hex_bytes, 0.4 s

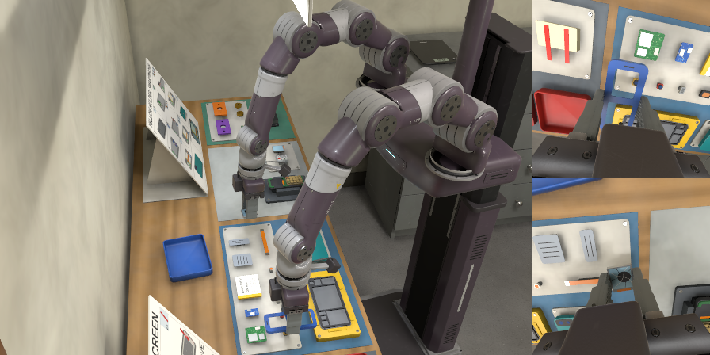R -40 992 1161, -5 100 -1, -27 -1 96, 31. L 58 972 782, 0 100 0, -16 0 99, 46. Base. Camera 1070, 0 61 80, 100 -1 0

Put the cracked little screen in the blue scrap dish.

7FC8037FE800800800B258008008008008008009D7957A437FE
